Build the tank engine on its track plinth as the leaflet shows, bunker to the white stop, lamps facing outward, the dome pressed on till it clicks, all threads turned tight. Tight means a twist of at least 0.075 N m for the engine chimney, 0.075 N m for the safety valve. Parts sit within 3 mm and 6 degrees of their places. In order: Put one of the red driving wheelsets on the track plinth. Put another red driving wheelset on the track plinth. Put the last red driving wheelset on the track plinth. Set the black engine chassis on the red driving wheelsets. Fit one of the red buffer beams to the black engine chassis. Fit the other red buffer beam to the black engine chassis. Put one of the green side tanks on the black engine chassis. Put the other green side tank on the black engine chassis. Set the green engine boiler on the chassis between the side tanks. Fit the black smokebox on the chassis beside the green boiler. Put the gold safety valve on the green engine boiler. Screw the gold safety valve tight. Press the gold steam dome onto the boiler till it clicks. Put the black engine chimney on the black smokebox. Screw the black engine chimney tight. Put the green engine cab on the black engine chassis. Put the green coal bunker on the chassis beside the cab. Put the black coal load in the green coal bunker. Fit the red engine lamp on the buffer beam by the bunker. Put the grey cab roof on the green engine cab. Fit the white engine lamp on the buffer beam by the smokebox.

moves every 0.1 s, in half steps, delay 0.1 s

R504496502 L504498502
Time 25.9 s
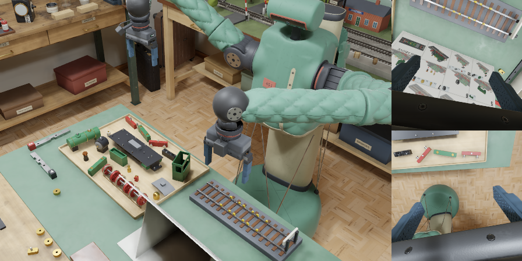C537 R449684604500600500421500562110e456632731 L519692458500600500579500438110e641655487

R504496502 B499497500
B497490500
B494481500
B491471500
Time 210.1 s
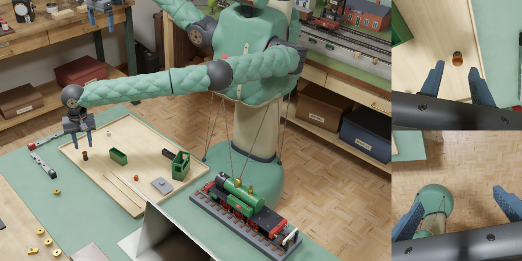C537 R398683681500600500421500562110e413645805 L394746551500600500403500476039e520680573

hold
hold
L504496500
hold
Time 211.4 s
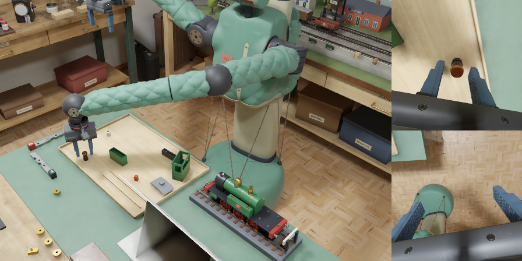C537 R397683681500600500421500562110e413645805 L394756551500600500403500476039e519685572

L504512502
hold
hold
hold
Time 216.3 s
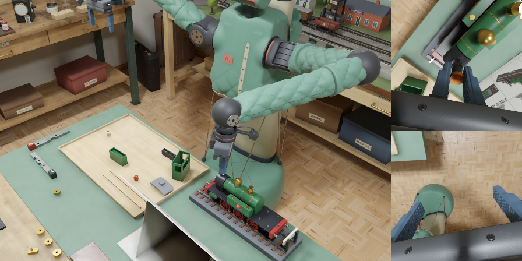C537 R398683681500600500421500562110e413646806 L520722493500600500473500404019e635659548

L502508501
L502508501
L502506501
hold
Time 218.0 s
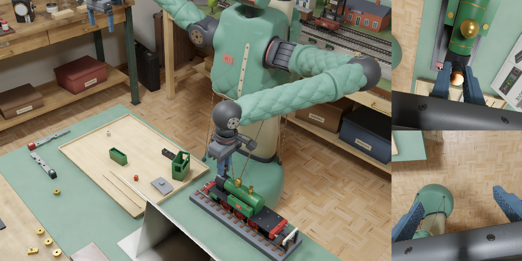C537 R398683681500600500421500562110e413646806 L521725493500600500425500433019e636664547

L502500501500614500500
L503500499500610500500e489520491
L502500501500612500500
L501500503500614500500
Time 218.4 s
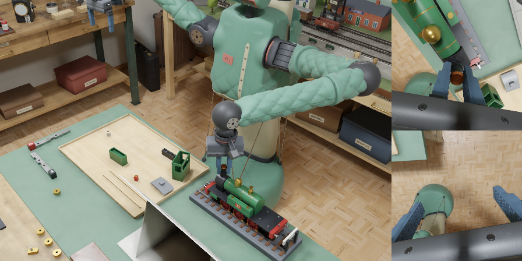C537 R398683681500600500421500562110e413646806 L521724493500600500401500510019e636667545

L502500501500614500500e491520491
L502500501500612500500
L502500501500610500500
L502500501500610500500e491520491
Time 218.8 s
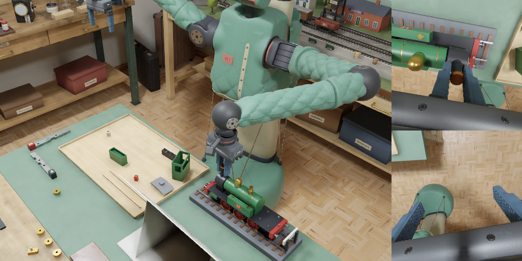C537 R398683681500600500421500562110e413646806 L521725493500600500442500582019e637671544

L502500501499610502500
L502500501499612502500e490516493
L502500501500610500500
L502500501500612500500
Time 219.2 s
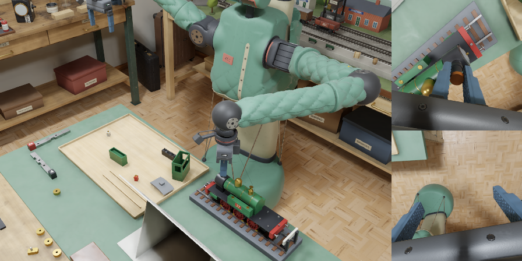C537 R398683681500600500421500562110e413646806 L521725493500600500522500598019e637675543

L502500501500610500500e490514493
L502500501500610500500
L502500501499612502500
L502500501499610502500e494516495
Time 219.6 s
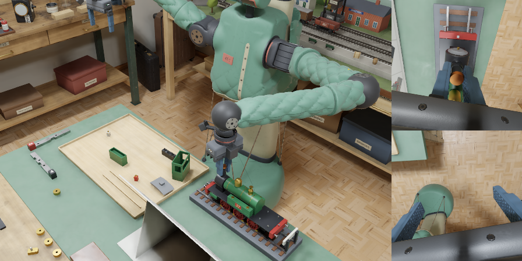C537 R398683681500600500421500562110e413646806 L521725493500600500587500550019e637677542

L502500501500612500500
L502500501500608500500e487512494
L502500501500602500500
L502500501499588502500
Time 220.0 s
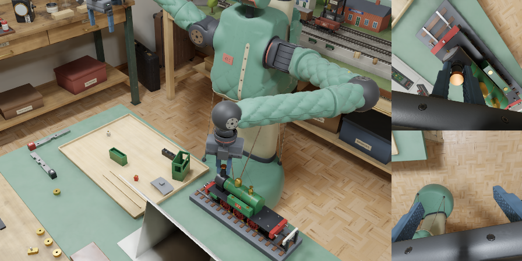C537 R398683681500600500421500562110e413646806 L521725493500600500595500470019e637680541

L502500501499554502500
hold
hold
hold
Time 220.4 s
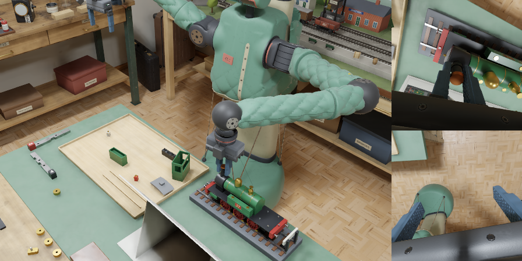C537 R398683681500600500421500562110e413646806 L521725493500600500580500440019e637682541

L501500503502500501511
hold
L502500501500498500500
hold
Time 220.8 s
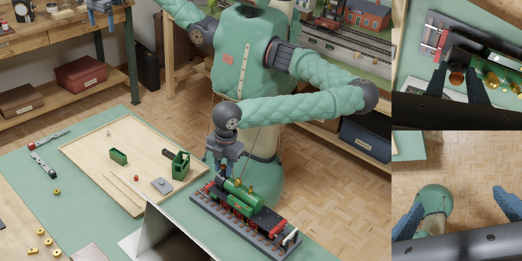C537 R398683681500600500421500562110e413646806 L521725493500600500580500440030e637682541

L504496502500480500500e489494499
L503496503500446500500
L501496503500418500500
L500498500500402500500e487492499
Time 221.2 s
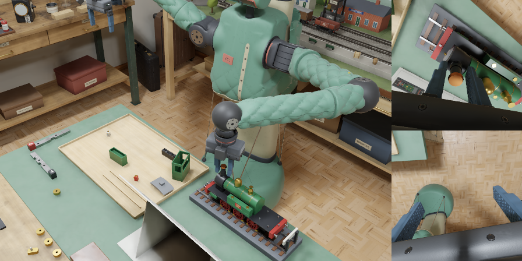C537 R398683681500600500421500562110e413646806 L521725493500600500593500463030e637681541

L500498500500392500500
L502496501500390500500e488488501
L504498502500390500500
L504496502500390500500
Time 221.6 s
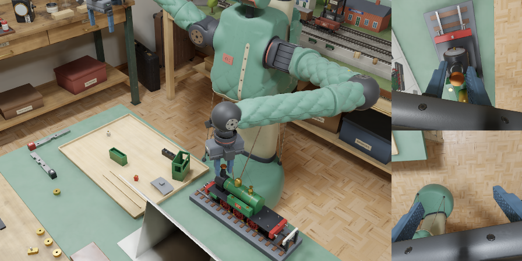C537 R398683681500600500421500562110e413646806 L521725493500600500591500541030e637678542

L501496503499388502500e489490499
L502498501500392500500
L502498501500392500500e485486500
L502498501500390500500
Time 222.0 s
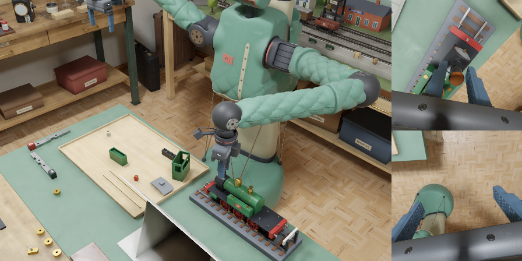C537 R398683681500600500421500562110e413646806 L521725493500600501531499595030e637676543

L502496501500392500500
L502498501500390500500e486486502
L502498501500392500500
L502496501498390499500
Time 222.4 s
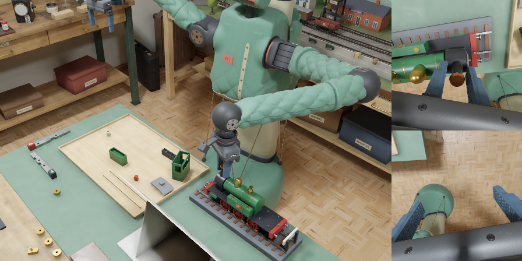C537 R398683681500600500421500562110e413646806 L520725493500600501452499588030e637673543

L504496502500390500500e484482501
L502498501500392500500
L502496501500392500500
L502498501500392500500
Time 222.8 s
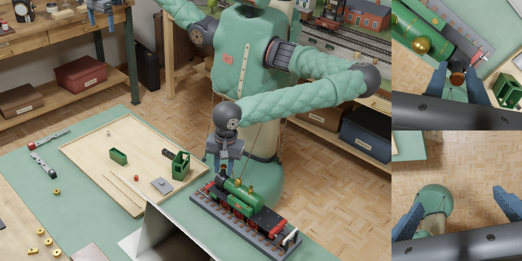C537 R398683681500600500421500562110e413646806 L521725493500600500406500534030e637669545

L502496501500390500500e483482503
L504496502500390500500
L503496503500390500500
L502496501500390500500e480478504
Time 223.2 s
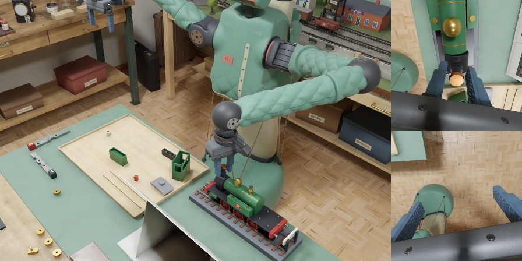C537 R398683681500600500421500562110e413646806 L521725493500600500411500454030e636665546

L500494500500396500500
L501496503500408500500
L503498503500432500470
L502496501500468500500
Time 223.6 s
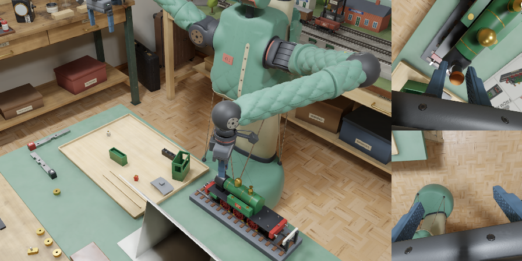C537 R398683681500600500421500562110e413646806 L520725493500600500468500405030e635661548

hold
hold
L504498502500520500500
L504498502500554500500
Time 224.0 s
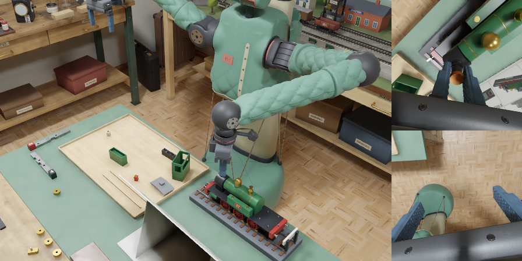C537 R398683681500600500421500562110e413646806 L520725493500600500481500402019e635660548

L502498501500584500500e489518491
L502498501500600500500
L502498501500604500500
L502498501500610500500e492522490
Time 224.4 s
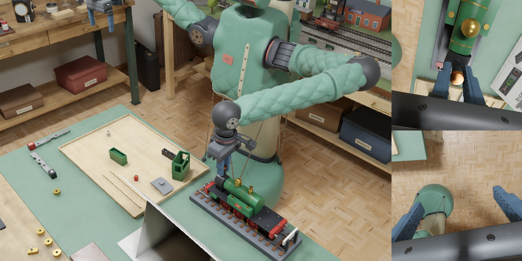C537 R398683681500600500421500562110e413646806 L520725493500600500426500432019e635663547

L502498501499612502500
L502498501499610502500
L502498501499610502500e491518491
L502498501500612500500
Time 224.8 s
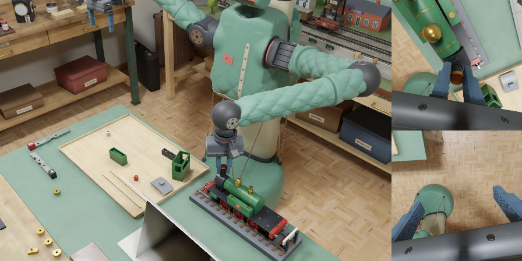C537 R398683681500600500421500562110e413646806 L521725493500600500400500509019e636668545

L502498501500608500500
L502498501500610500500e491520491
L502498501501612503500
L502498501501610503500
